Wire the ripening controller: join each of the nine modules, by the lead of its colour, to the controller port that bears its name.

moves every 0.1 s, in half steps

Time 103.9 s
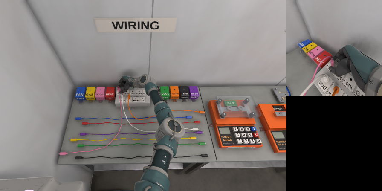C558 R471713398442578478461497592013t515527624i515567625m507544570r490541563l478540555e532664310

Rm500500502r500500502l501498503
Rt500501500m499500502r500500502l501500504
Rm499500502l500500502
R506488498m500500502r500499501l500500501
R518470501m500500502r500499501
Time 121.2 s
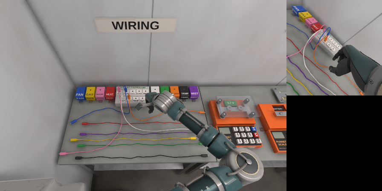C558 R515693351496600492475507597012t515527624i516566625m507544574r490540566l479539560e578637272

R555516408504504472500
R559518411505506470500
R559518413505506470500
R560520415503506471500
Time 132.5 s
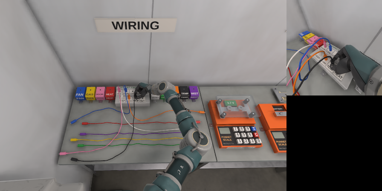C558 R497713385445580477461500592001t515536624i517559625m507545562r490543556l478541551e554660297

R500518494
R500520494t506530485
R499518492
R499518492
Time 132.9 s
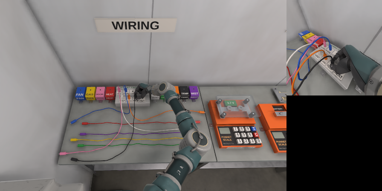C558 R497714385445580477461499592000t516537623i517559625m507545562r490543556l478541551e554661297

hold
hold
hold
R497510493
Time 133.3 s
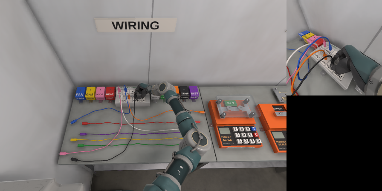C558 R497714385445580477461499592000t516537623i517559625m507545562r490543556l478541551e554661297

R497504493
R496498495
R495494498
R496494500
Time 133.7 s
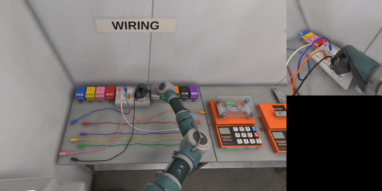C558 R497714385446581476461500592001t515536623i517559625m507545562r490543556l478541551e554661297

Rt506527488i505472486
Rt505519493i503479491r500501499l500501499
Rt505513496i502486495
Rt504511497i501488496
Rt501505499i500496499r500500501l500499501
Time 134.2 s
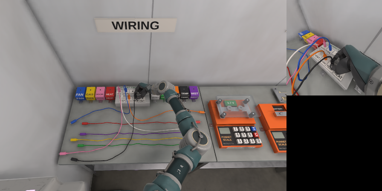C558 R497713385446581476461500592002t515535624i516559625m507545562r490543555l478542550e554661297

Rt499501500i499500500r500499501
Rt500500499i500501500
Rt500499499i499502499
R498498496t501499499i500502499
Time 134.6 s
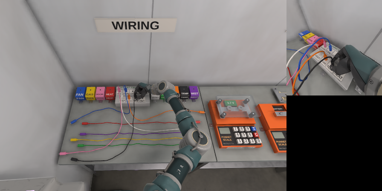C558 R496713385446581477461500592006t514533624i516561625m507545562r490542556l478541551e554660297

Rt501495500i500505500m500500502r500500501l501500501
Rt501494500r500500503l500500503
Rt500496501m500499507r500499504l501499503
Rm499500506r500498507l501498505
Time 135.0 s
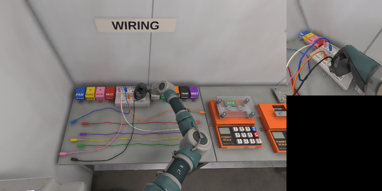C558 R497713385446581477461500592013t515527624i516566625m507544567r490542560l478541554e554660297

Ri499500500
Rm499501503r500501503l500500503
R499496498m500500502r500500502l500500502
R510482503m500500502r500500502
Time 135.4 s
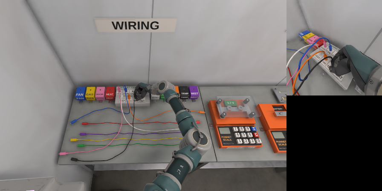C558 R497713385446581476461500592013t515527624i515566625m506544571r490541565l478539558e554660297

R523462508501500497500m500500502
R532444509503502490500m500500502l501500501e514458507
R535434507504504483500e520448502
R538438497506506474500m500500501
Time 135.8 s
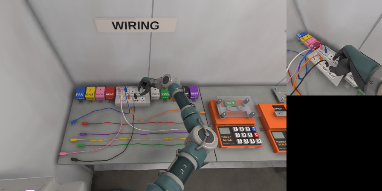C558 R504702387452585479463502593013t515527624i515566625m506544573r490541566l479539559e557653297

R538454487505506465500m500499501
R541466479506508463500
R545474473508508462500m500500501
R549484467508508462500
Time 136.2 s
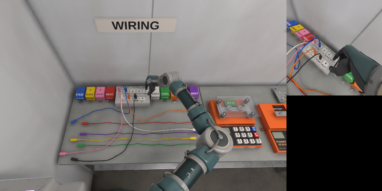C558 R515696383475596486469506595013t515527624i515566625m506544574r490541566l479539559e565643292

R552490464508508462500
R555496460506508463500
R557498459507508465500
R560504456507506465500
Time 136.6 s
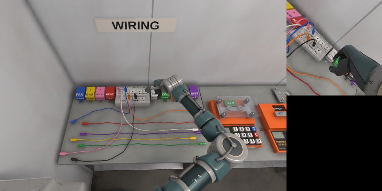C558 R528695375501600492477508597013t515527624i515566625m506544574r490541566l479539559e571638284

R562508455506506463500
R562512455506508463500
R562516455506508463500
R562520455506508463500e520494464
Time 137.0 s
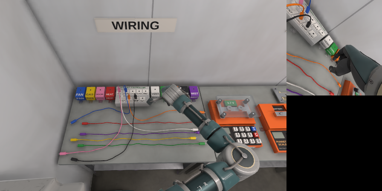C558 R542698366527596496484509598013t515527624i515566625m506544574r490541566l479539559e576637276

R562524455506508463500
R562526457508508462500
R562530457508508462500
R561532458506508463500
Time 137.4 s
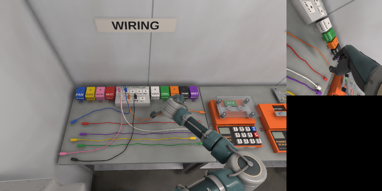C558 R557704357551586498492506600013t515527624i515566625m506544574r490541566l479539559e580637269

R559534460507508465500
R555538465507508465500
R554542467506508463500
R547544472507506465500
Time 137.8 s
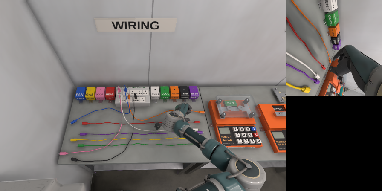C558 R569711350572570499499503600013t515527624i515566625m506544574r490541566l479539559e580640266

R541544479507506469500
R531536487503504481500
R521526494501502493500
R511512495
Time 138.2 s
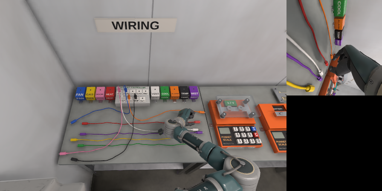C558 R576718347579561498502501600013t515527624i515566625m506544574r490541566l479539559e580644267

hold
R497498499
hold
R500500500
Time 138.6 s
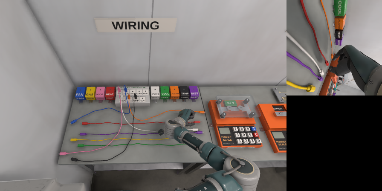C558 R576718347579561498502500600013t515527624i515566625m506544574r490541566l479539559e580644267

R516508502499496498500
R531518507499494498500
R537528506500494500500e501500497
R532534504500494500500
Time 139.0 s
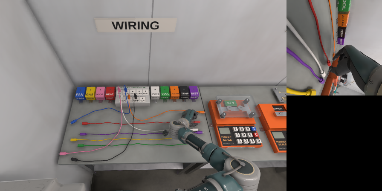C558 R583723349579561501498501600013t515527624i515566625m506544574r490541566l479539559e580644266

R522530502
R512524497
R504512498
hold
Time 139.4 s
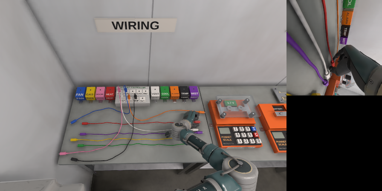C558 R585727349579561502497501600012t514527624i515566625m506544574r490541566l479539559e580645267

Rt501500500
Ri500501500
Rt501503500i500498500
R498502496t501506500i500496500
R498500496
Rt501505500i501495500
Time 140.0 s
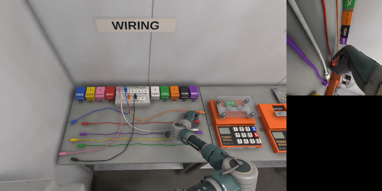C558 R585727350579561502497501600007t514532625i515564626m506544574r490541566l479539559e579645267

R500500496t501505500i501494500
Rt501505500i501493500
Rt500505500i501492500
Rt501507498i502491497
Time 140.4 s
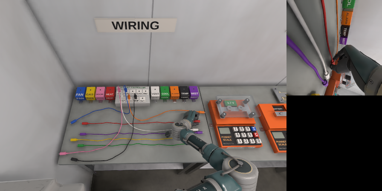C558 R585727350579561503496501600003t515535625i515561627m506544574r490541566l479539559e580645267

R500500496500500500500t502519492i504479491m500500497r500500498l500500498
Rt504530486i506469484r500500497
Rt504532484i506467483m500500497l501500497
Rt504532484m500500497r500500497
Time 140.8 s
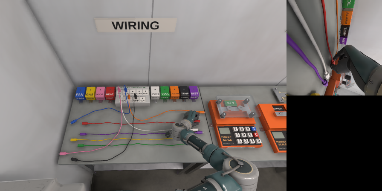C558 R585727349579561503496500600000t515537624i516560626m506544571r490541563l479539557e580645266

Ri506467483m500500497r500500497l501500498
R497498497m500500497r500500497l500500498
R495480498m500500497r500500497l500500498
R489458500499500503500
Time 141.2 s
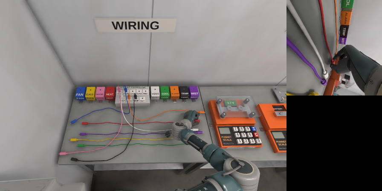C558 R585724350579561502496501600000t515537624i516560626m506544567r490540560l479539554e580645266

R477438507496498510500t504525490i505473488m500500497r500501497l500501498
R462434513494494522500t503517494i503481493m500500497l500501498
R451440518492492529500t502514495i503483494m500500497r500501498l500501498
R446452522490492532500t502515495m500501497r499501498
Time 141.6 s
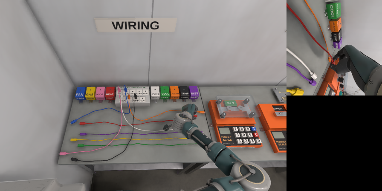C558 R577713353568573502492504600001t515536624i516560626m507544564r490541557l479541552e582640262

R441460524488492535500l500501499
R437464526489490537500e498480512
R433468527491490536500
R433472527490492534500
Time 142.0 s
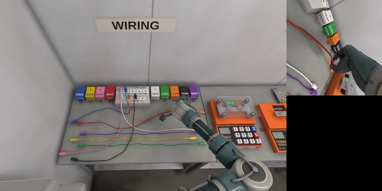C558 R563706359547588500483509598002t515536624i516560626m507545562r490542556l478541551e581636265

R431476526488492535500
R431476526489490537500
R432478528491492536500
R430480529490492534500
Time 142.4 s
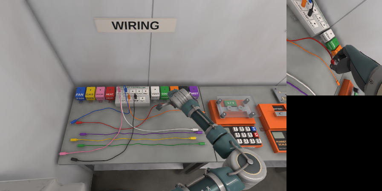C558 R548702365523597495475511596002t515536624i516560626m507545562r490542556l478542551e579636271

R430482529488492535500
R430484529489490537500
R432486528489490537500
R433488527490492534500
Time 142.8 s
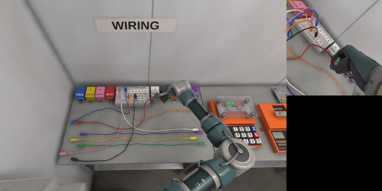C558 R535700371501599489467511594002t515536624i516560626m507545562r490542556l478542551e575637279

R435490527490492534500e474508541
R437494526489490537500
R440496527489490537500
R442500526489492537500
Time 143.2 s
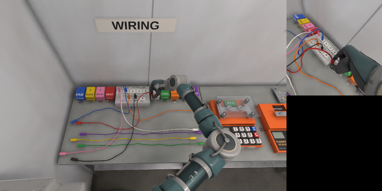C558 R521698377477595480458508590002t515536624i516560626m507545562r490542556l478542551e568640288

R445504525491492536500
R452510524490492534500
R460520523490492534500
R467526520490492532500
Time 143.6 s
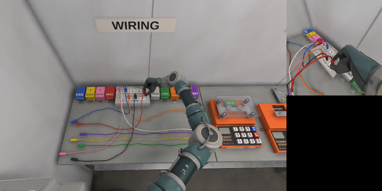C558 R509701383452583471451502587002t515536624i516560626m507545562r490542556l478542551e560648296

R479530513494494522500
R489526509497498510500t503520492i503480492r500501500
R494516502t503518493i503482493
Rt503516494i503484494
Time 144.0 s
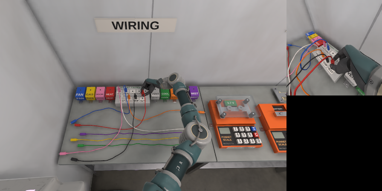C558 R507705385447579468449501586002t515536624i516560626m507545562r490543556l478542551e553654301

hold
hold
hold
hold
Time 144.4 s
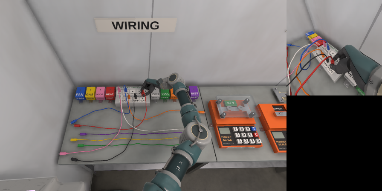C558 R507705385447579468449501586002t516536624i516560626m507545562r490543556l478542551e553654301

hold
R498498496
hold
hold
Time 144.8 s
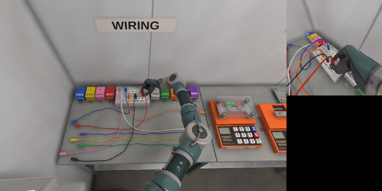C558 R507705385447579468449501586002t516536624i516560626m507545562r490543556l478542551e553654301

hold
hold
R497506497502500499500
R497514497
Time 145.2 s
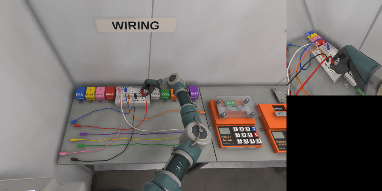C558 R507707385447579469449500586002t516536624i516560626m507545562r490543556l478542551e553654300

R497518497502498499500
R497516499
R497512497502500499500
R498510496
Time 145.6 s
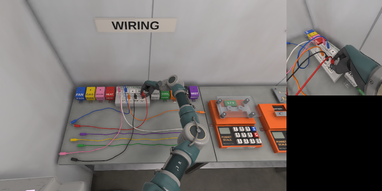C558 R507710385448579469449500586002t516536624i516560626m507545562r490543556l478542551e552656301

R500510496
R499510498
hold
hold
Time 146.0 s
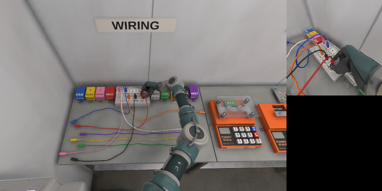C558 R507712385448580469449500586002t516536624i516560626m507545562r490543556l478542551e551657301

Rt502518494i502482494
Rt502516494i502484494
Rt502518494i503482493
hold
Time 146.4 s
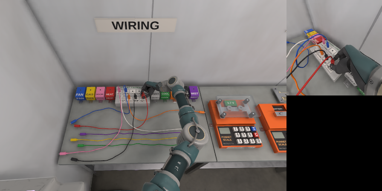C558 R507712385448580469449500586002t516536624i516560626m507545562r490543556l478542551e551657301

R498502494t502517494
R498504494t503521492i504479492m500500501
R498508494t503524490i504476490
R498512494t503527488i504473487
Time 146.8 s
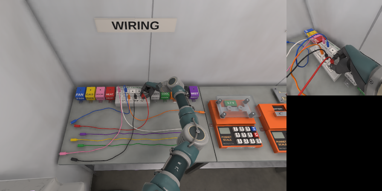C558 R507712385448580469449499586001t516536624i519559626m507545563r490543556l478542551e551657301

R498512494t504530486i503470485
R498514494t504532484i503467482e493500505
R500518494t505532484i505467483
R501520491
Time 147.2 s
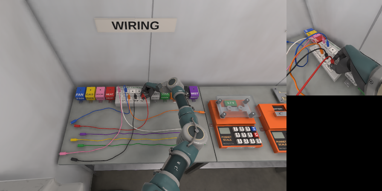C558 R507714385447579470449499586001t516537624i516560626m507545563r490543556l478542551e551657301

R499518492
R499516492
hold
hold
R498518490
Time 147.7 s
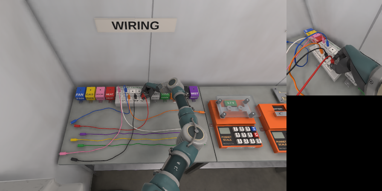C558 R507714385447579470449498586000t517537624i516560626m507545563r490543556l478542551e551658301

R498520490
R499516492
R497508493
R496500495
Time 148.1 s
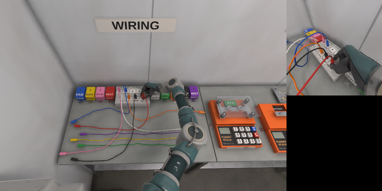C558 R507714385447579470449499586000t516537624i516560626m507545563r490543556l478542551e551658301

R497494497
R497494497
Rt503528487i505469485
Rt503521492i504477490m500500499r500501499
Rt502514496i502483494l500501499
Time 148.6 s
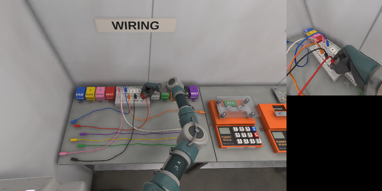C558 R507713385448580469449500586001t515537624i515560626m507545563r490543556l478542551e551657301

Rt502511497i502487496
Rt501504499i501496499r500499500l500500501
Rt500501499i501500500m500500501l500499501
Rt500500499i500501500
Rt501499499i500501499
Rt501498500i500501500
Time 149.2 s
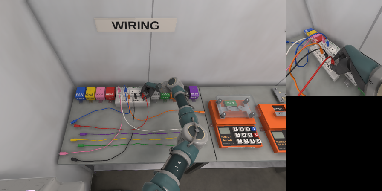C558 R507713385448580469449500586005t515534624i516563626m507545563r490542556l478541551e551657301

Rt500494500i499505499m500499502r500500502l501500501
Rt500493500i499505499m500501504r500499504l500500503
Ri500503499m500500505r500498507l501499504
Rm500499503l501497504
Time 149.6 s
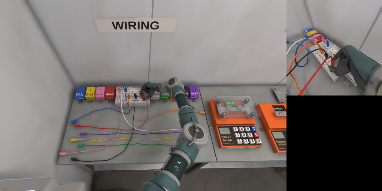C558 R507713385448580469449500586014t515528624i515567625m507545567r490541560l478541554e551657301

Ri500499500m500497505r500500504l501498504
Rr500500502l501499504
Rt500500501m499500505r500500502
Rm500500502r500500502
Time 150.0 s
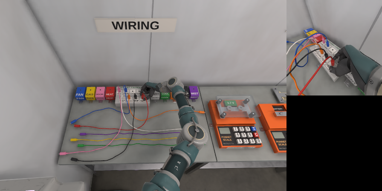C558 R507713385448580469449500586013t515527624i515567625m506543573r490540565l479539559e551657301

R499496498m500501502l500500501
R509480505r500500501
R520458511
R528430515
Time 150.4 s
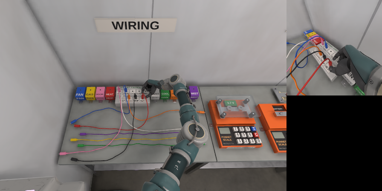C558 R510708387448580469449500586013t515527625i515567625m507543574r490540566l479539560e551655302

R531410513499500498500
R526408505503502490500
R517422493505506481500e538446482
R519448473508510473500
